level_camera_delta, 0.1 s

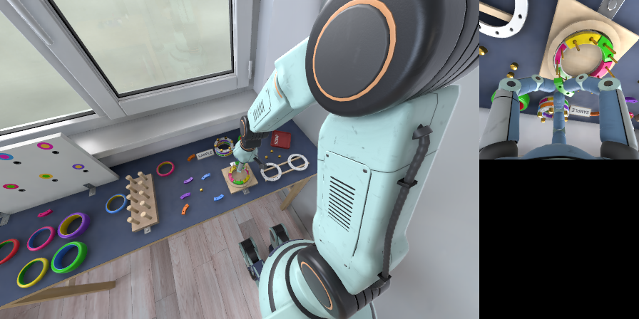R 9 589 379, -14 98 13, -96 -11 -24, 14, tips 0 -15 132, 14 8 132, -12 7 132. Base. Camera 640, 0 83 56, 100 0 0

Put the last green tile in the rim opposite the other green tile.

R500506500500500500486t500501499i492496495m504502499 B500500500
